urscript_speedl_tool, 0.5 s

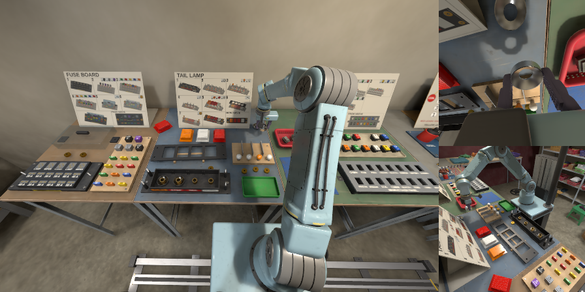R 207 535 603, 0 100 0, 100 0 -2, 45. Base. Camera 615, 0 76 66, 100 0 0

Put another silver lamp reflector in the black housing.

speedl(in_tool([-0.123, -0.148, -0.041, 0.00, 0.00, 0.00]), a=5)
rq_move(131)
set_base([0.000, 0.000, 0.000])
